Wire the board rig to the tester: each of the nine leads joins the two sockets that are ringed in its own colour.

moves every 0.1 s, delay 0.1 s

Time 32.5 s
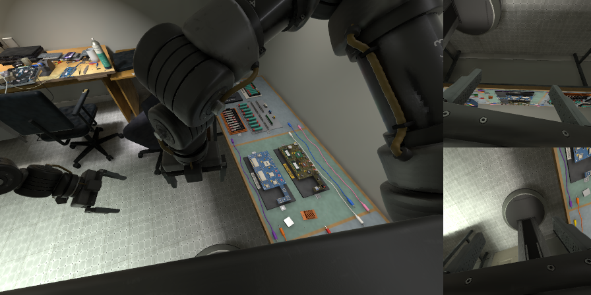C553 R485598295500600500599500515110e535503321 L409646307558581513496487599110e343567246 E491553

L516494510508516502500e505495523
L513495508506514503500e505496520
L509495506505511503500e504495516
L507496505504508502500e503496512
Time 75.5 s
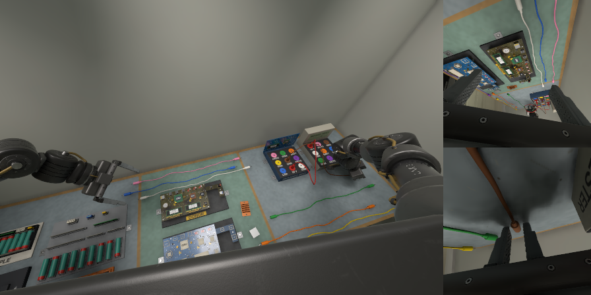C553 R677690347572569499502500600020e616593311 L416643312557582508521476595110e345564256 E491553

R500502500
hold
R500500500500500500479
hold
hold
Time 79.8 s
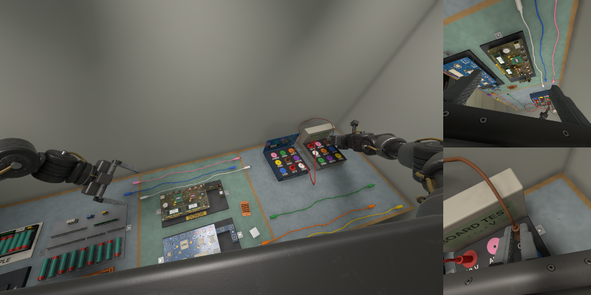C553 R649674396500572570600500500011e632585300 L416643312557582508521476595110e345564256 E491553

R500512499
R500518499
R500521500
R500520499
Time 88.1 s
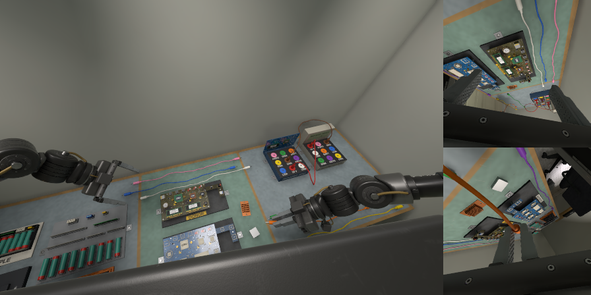C553 R547653287425565488481461410011e648568282 L416643312557582508521476595110e345565256 E491553

R517474539472536492500
R519478541472537492500
R521481543472538493500
R523483545472540494500
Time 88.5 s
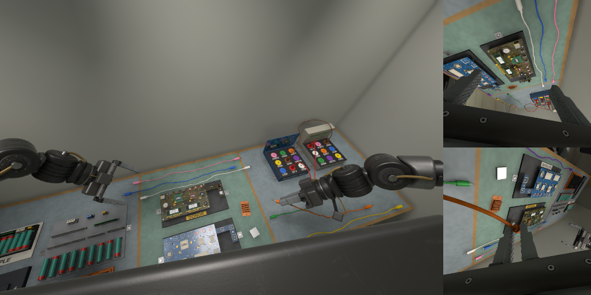C553 R554643302429570498441438448011e651561278 L416643312557582508521476595110e345565256 E491553

R523485547472542496500
R525486549472544497500
R526489550473545498500e500491504
R527491551474545500500e498492508
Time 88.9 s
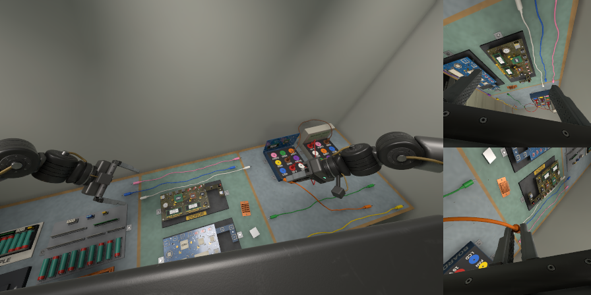C553 R564637320435575510426434512011e652557277 L416643312557582508521476595110e345565256 E491553

R527493552474546501500
R527496552475547503500
R527498552476548504500
R527501551478548506500
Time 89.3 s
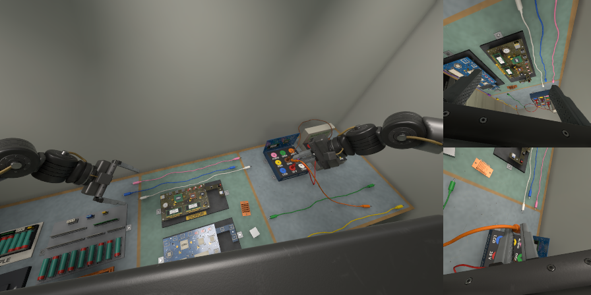C553 R574635340443579521454448572011e650556281 L416643312557582508521476595110e345565256 E491553

R527503550479548507500
R527507549480548508500
R527511548481549510500
R526517546483548511500
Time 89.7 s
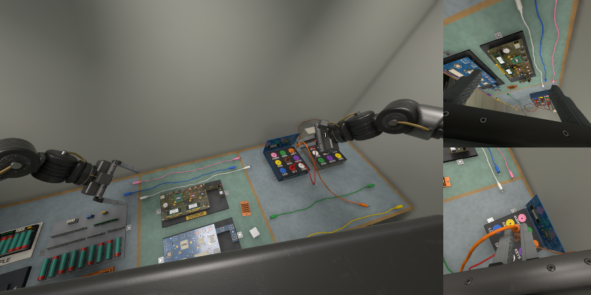C553 R584636360452581532513471595011e647557288 L416643312557582508521476595110e345565256 E491553

R524527544484548513500e487511522
R522537540486545513500
R516548530491533509500
R511555519495519505500
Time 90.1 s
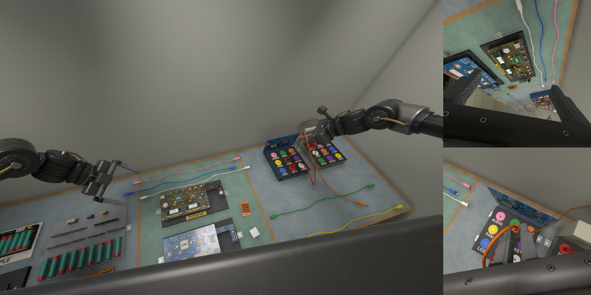C553 R594647376461582542569496572011e642563296 L416643312557582508521476595110e345565256 E491553

R505552508
R503544503500503501500
R501535500
R499528499
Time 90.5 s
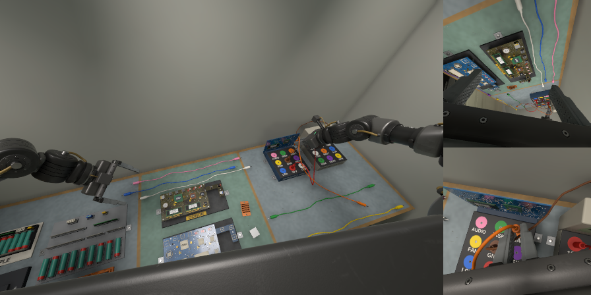C553 R596666380463582544577500564011e636573300 L416643312557582508521476595110e345565256 E491553

R499517499
hold
hold
hold
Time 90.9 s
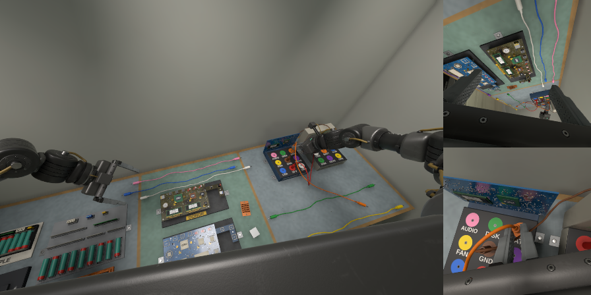C553 R596672380463582544577500564011e635576301 L416643312557582508521476595110e345565256 E491553

hold
hold
hold
R500502500
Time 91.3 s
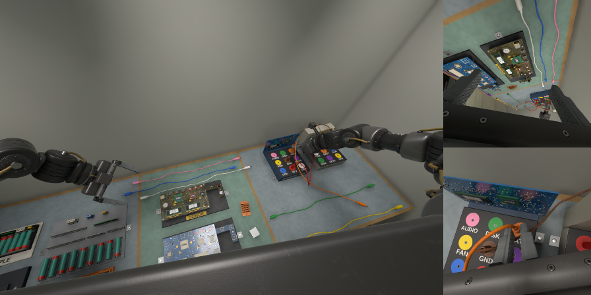C553 R596672380463582544577500564011e635576301 L416643312557582508521476595110e345565256 E491553

R500504501
R499506501
R499507501
R499510500
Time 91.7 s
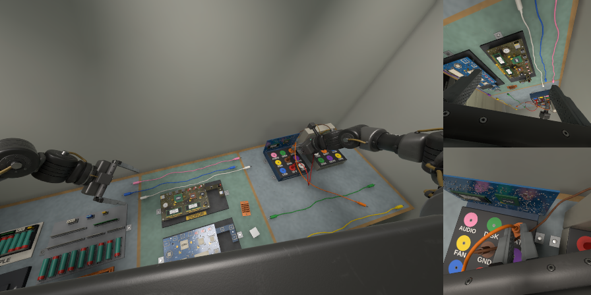C553 R595674380463582544577500564012e634577302 L416643312557582508521476595110e345565256 E491553

R500513499
R501519499e492508506
R500518500
R500518499
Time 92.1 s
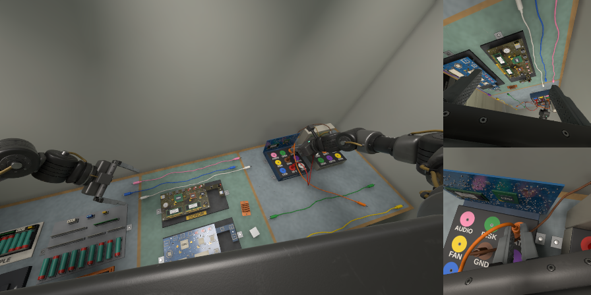C553 R596677381462581546577500564012e633579304 L416643312557582509521475595110e346565257 E491553

R500517499
R500509499
R500503499
R500500499
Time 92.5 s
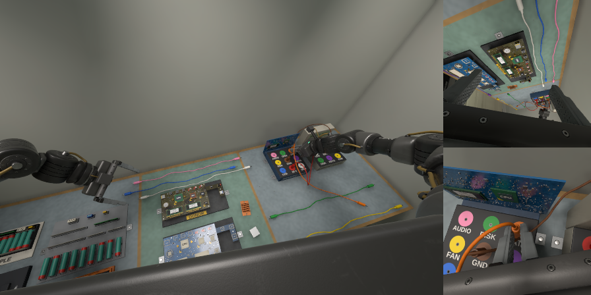C553 R596678381463581546577499564011e633579303 L416643312557582508521475595110e346565257 E491553

R500499500
hold
hold
hold
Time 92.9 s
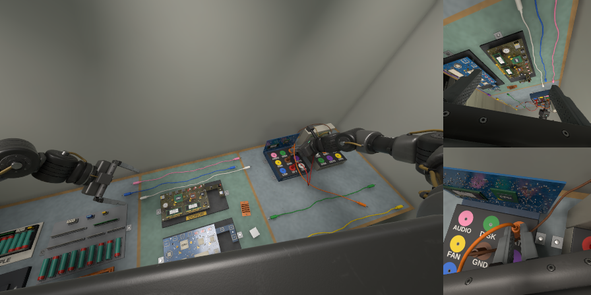C553 R595678380463582544577500564011e633579303 L416643312557582508521476595110e345565256 E491553

hold
R500499500500499500510
R500499500500500500506
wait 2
R500500499
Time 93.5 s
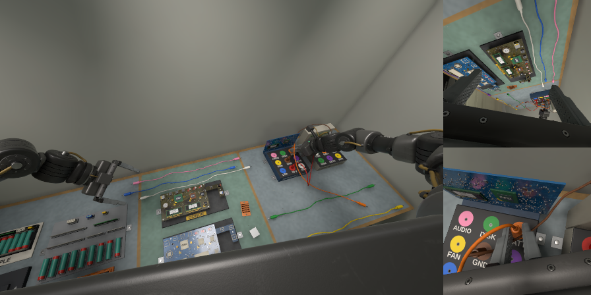C553 R595677380463582544577500564017e633579303 L416643312557582508521476595110e345565256 E491553

hold
R501498498
R502495497
R504491495
R505488493
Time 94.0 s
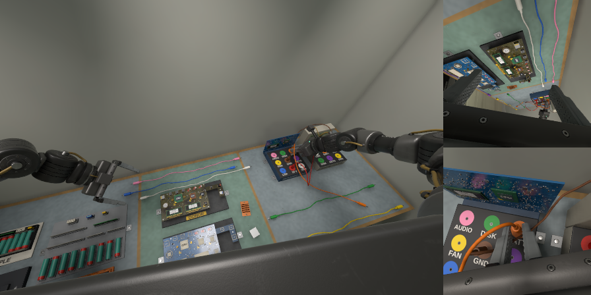C553 R596676379463582544577500564017e634577302 L416643312557582508521476595110e345565256 E491553

R507478493
R506463493
R507448492499499497500
R509441488496498493500
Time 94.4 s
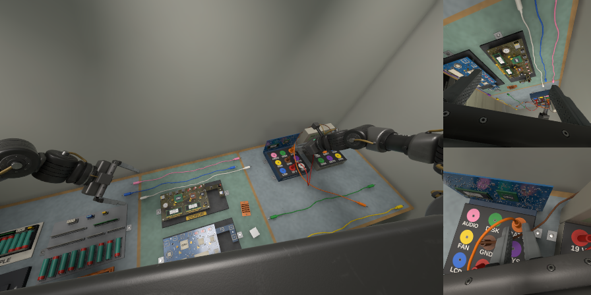C553 R598666377463582544577500564017e640570296 L416643312557582508521476595110e345565256 E491553

R514441483493497488500
R521445477491497484500
R528456470489496480503e507468494
R534466464486495478500e503473497
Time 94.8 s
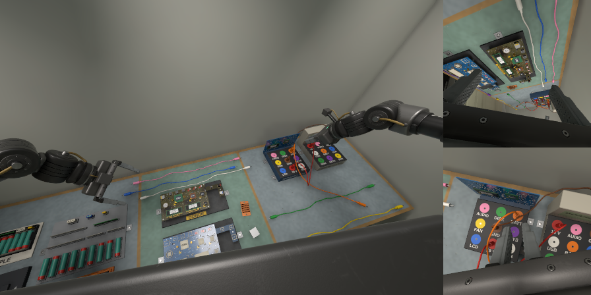C553 R605644370476590536574493567017e645557292 L416643312557582508521476595110e345565256 E491553

R539477458484495477500
R541486454483494476500
R543495453483494477500e498489504 Le500500500
R542502454483494478500e496488506 Le500499500
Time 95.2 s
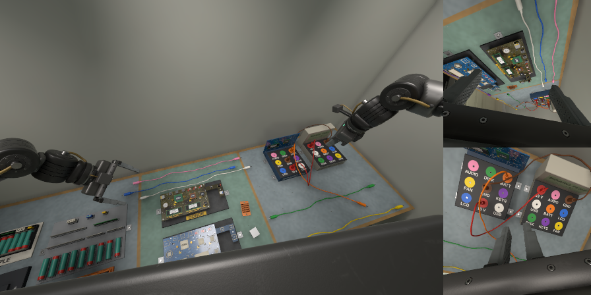C553 R619635353503599517566485574020e646551291 L416643312557582508521476595110e345565256 E491553

R540507456483495479500e494488509
R537511458484495481500e493490510
R538517459483496482500e492497513
R539525457482496481500e490504516
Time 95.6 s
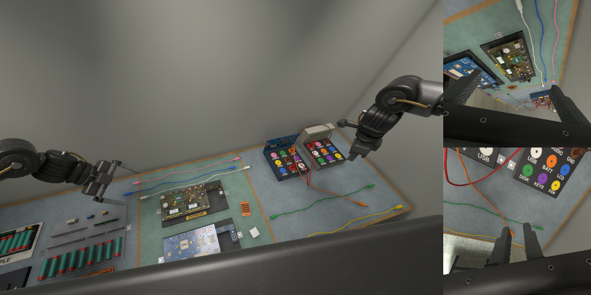C553 R634638337528596497556486581020e644547294 L416643312557582508521476595110e345564256 E491553

R540533457481496481500e486513523
R537541459481496482500e481521527
R532548465483496485500e477530529
R525555472485497487500
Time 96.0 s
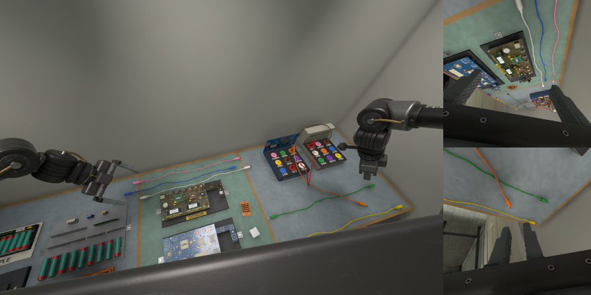C553 R648652321550583477549494587020e637555304 L416643312557582508521475595110e345564256 E491553

R517556481490498491500
R510555489495499495500
R504547494
R501538498e491533499
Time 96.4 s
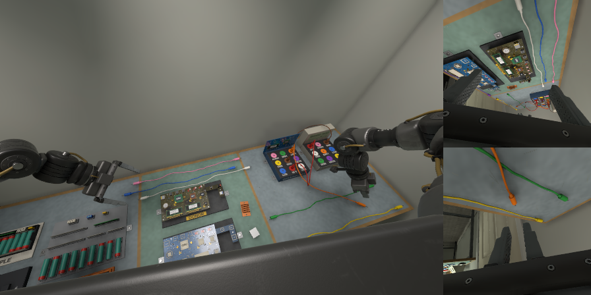C553 R655674314560574468547500588020e628572311 L416644312557582508521476595110e345565256 E491553

R500526499
hold
hold
hold
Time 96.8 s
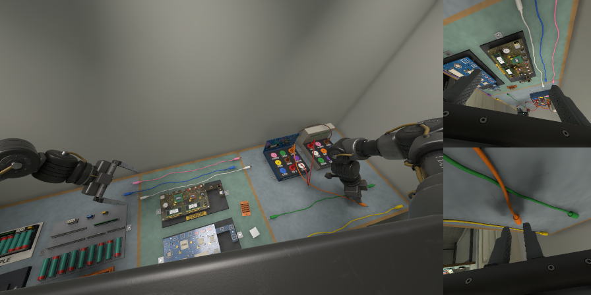C553 R655682313559574469547500588020e626577310 L416643312557582508521476595110e345565256 E491553

hold
R500500500
hold
R504504498500499500500
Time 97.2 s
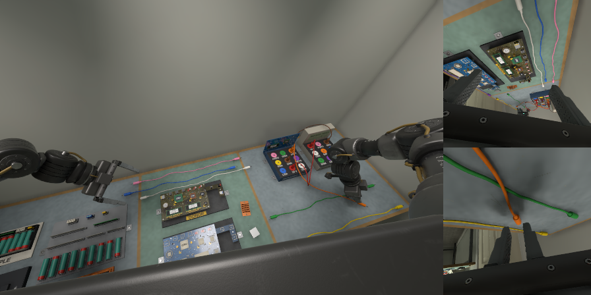C553 R655682314559574469547500588020e626577310 L416643312557582508521476595110e345565256 E491553

R511509494500497500500
R516514492500497500500e507511488
R517517491e507515486
R513516494e504515489
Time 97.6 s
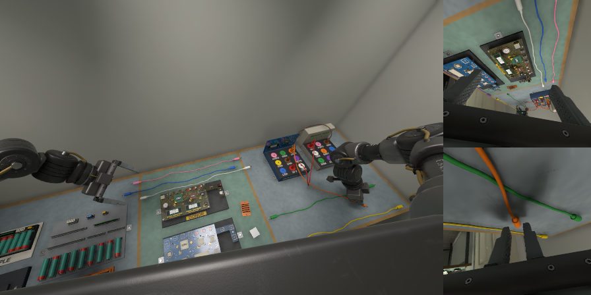C553 R660687311560574470544500590020e628581307 L416643312557582508521476595110e345565256 E491553

R508513496e501512493
R503508499e500507496
Re500504498
hold
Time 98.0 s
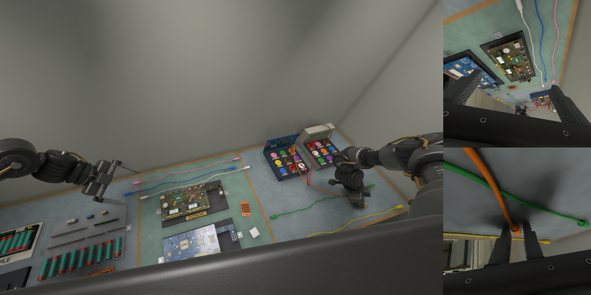C553 R662690310560574470544500590020e629584305 L416643312557582508521476595110e346565256 E491553

hold
R500501500500500501480
hold
hold
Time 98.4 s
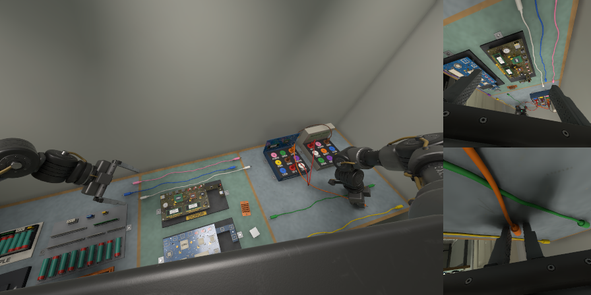C553 R662690310560574470544500590012e629584305 L416643312557582508521476595110e345565256 E491553

hold
hold
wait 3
R499485501
R499468502
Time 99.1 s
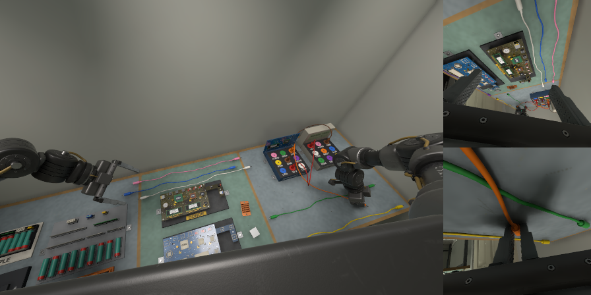C553 R662689310560574470544500590011e629583305 L416643312557582508521476595110e345564256 E491553

R498449506503500501500
R497440508506501502500
R495434514512502505500
R494433519517504508500
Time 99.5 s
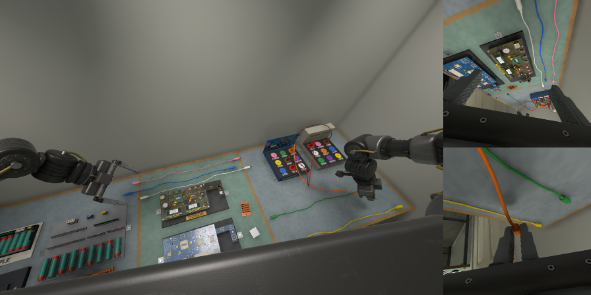C553 R661667314557579476545494589011e641567297 L416643312557582508521476595110e345565256 E491553

R492438528522505511500
R489444536526507514500
R486453544528508517500
R485462548528508519500
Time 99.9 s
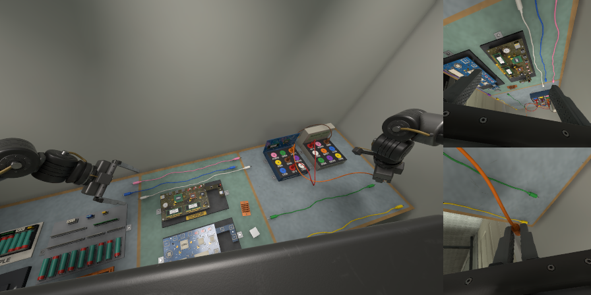C553 R657645327541591500555475580011e651555279 L416643312557582508521476595110e345565256 E491553

R484472550527508520500
R484479552526508522500
R484486553525508523500
R483491554524508525500
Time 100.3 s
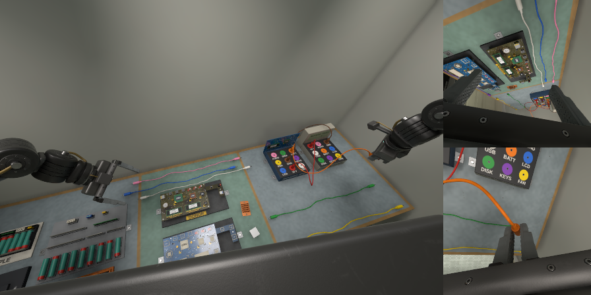C553 R651636346516594529571468563011e654553270 L416643312557582508521476595110e345565256 E491553

R483497553523508526500
R484502552521508527500
R485510548519507526500
R486517544517506525500e495508518
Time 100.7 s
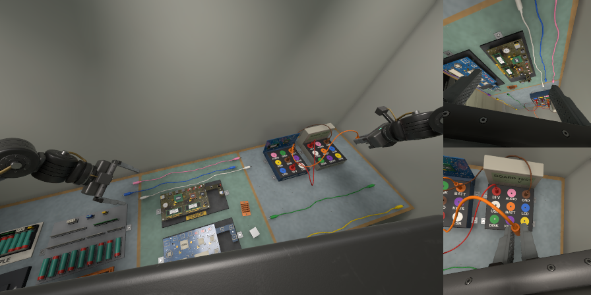C553 R644637366490584554586481547011e654554271 L416643312557582508521476595110e345565256 E491553

R488527537514504523500e491514526
R491535530512503520500e488521530
R493548520508502514500e484530533
R495555513505501509500
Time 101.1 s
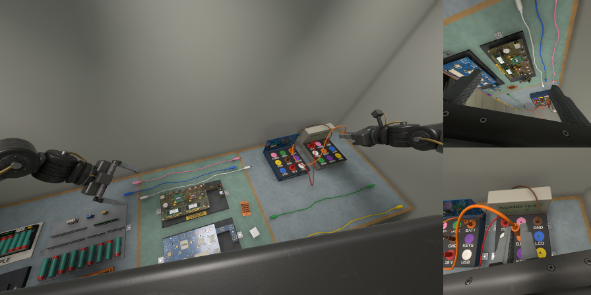C553 R641649378472569567591497541011e650561282 L416643312557582508521476595110e345564256 E491553

R496555506
R498550502
R499541499
R499532499
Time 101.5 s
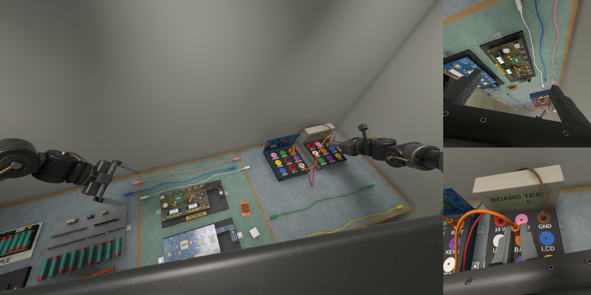C553 R640668380470567568591500541011e642576290 L416643312557582508521476595110e345565256 E491553

R500519499
hold
R500501500
hold
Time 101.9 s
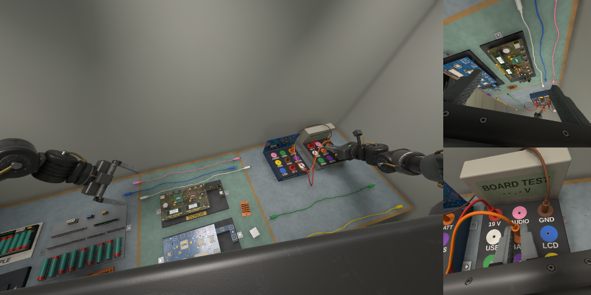C553 R640673380470567568591500540011e640580292 L416643312557582508521476595110e345565256 E491553

hold
R500502500
R500504500
R499506500
R500507500
R500510500
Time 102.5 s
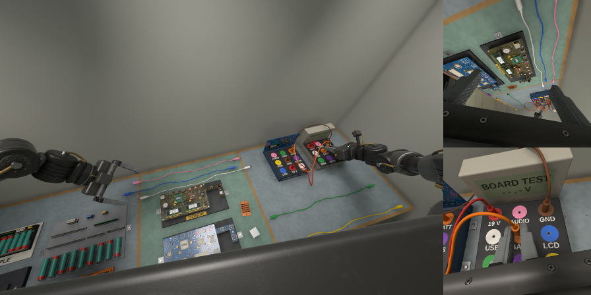C553 R640674380470567568591500540011e639582292 L416643312557582508521476595110e345565256 E491553

R500512500
R499515500
R499518500
R499518500
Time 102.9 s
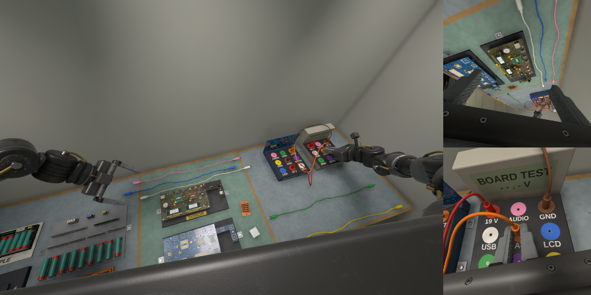C553 R640678381470566569591499540011e637588293 L416643312557582509521475595110e346565257 E491553

hold
R500509500
R500503500
R499500500
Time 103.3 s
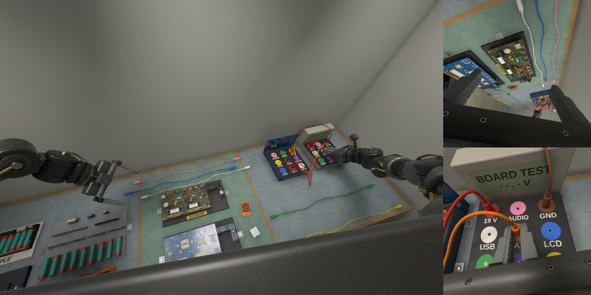C553 R641678381470566569592499540011e637588293 L416643312557582509521475595110e346565257 E492553

R499499500
hold
hold
hold
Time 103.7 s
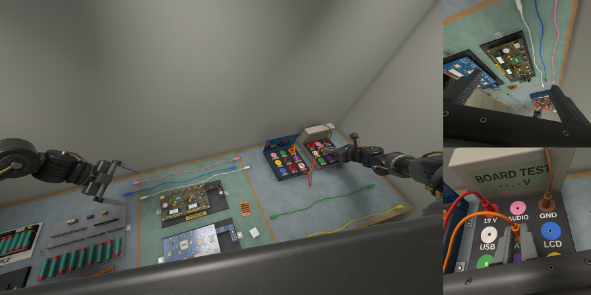C553 R640678380470567568592500540011e637586293 L416643312557582508521476595110e345565256 E491553

hold
R500498499500500501510
R500498499500500501506
hold
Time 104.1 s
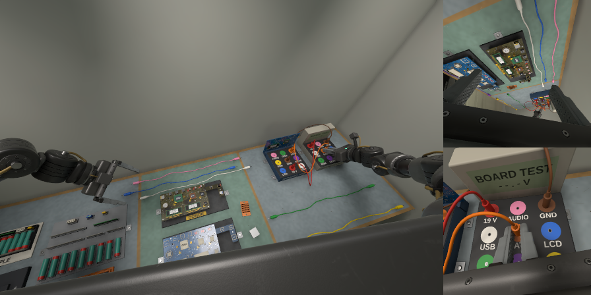C553 R640678380470567568592500540021e637586292 L416643312557582508521476595110e345565256 E491553

hold
R500499499
R502497496
R503494493
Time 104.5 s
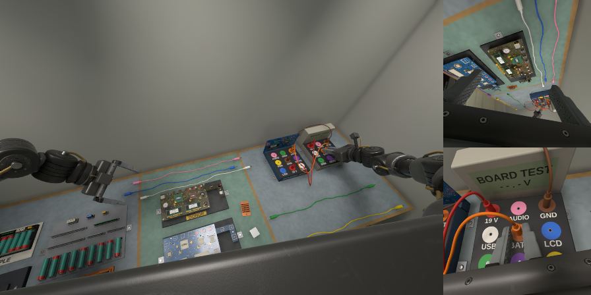C553 R640677380470567568592500540017e638585292 L416643312557582508521476595110e345565256 E491553

R505490490
R505478489500499499500
R504461489501498498500e521459486
R502447488502491494500e524450481
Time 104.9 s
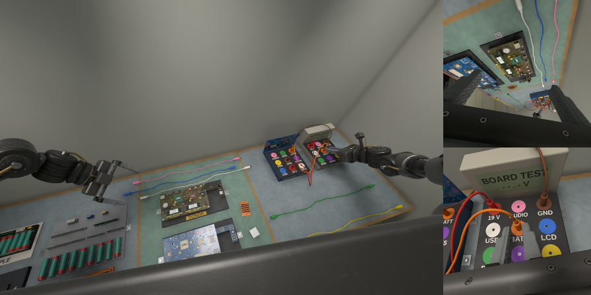C553 R642669376470567568591499541017e644576288 L416643312557582508521476595110e345565256 E491553

R498442485504480488500e523452475
R492447481506469482500
R487454478509462478500
R482463476511458476503
